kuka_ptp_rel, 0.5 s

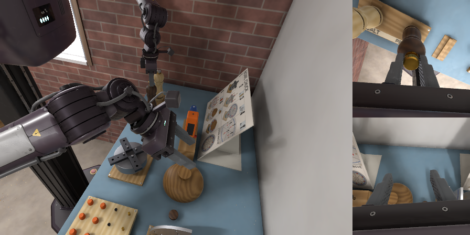R joints -2 40 -4 126 -45 -60 76, 523 -240 318, 74 0 -67, 0 -100 0, 60. L joints 78 61 -102 121 -74 -17 159, 354 234 204, 1 1 -100, 18 -98 -1, 24. Torso joints 947. Base. Camera 481 -518 680, 1 74 -67, 100 6 8

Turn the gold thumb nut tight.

R: PTP_REL {A1 0.06, A2 -0.02, A3 -0.06, A4 -0.05, A5 0.01, A6 -0.02, A7 -0.02}
L: PTP_REL {A1 3.85, A2 -0.24, A3 -4.55, A4 -0.05, A5 2.23, A6 1.42, A7 -58.43}
L: GRIP(18.2)
